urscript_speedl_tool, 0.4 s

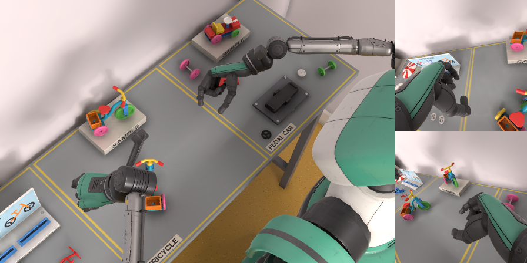R 108 1193 792, -30 62 -72, -91 5 42, 25, tips 15 19 125, 15 74 125, 7 44 74, -10 40 66, -21 39 60. L -143 1146 510, 8 99 12, 98 -6 -19, 26, tips 17 -19 106, 16 -75 107, 7 -44 74, -10 -41 66, -21 -39 59. Base. Camera 1277, 5 86 51, 100 -6 0

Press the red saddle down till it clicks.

halt
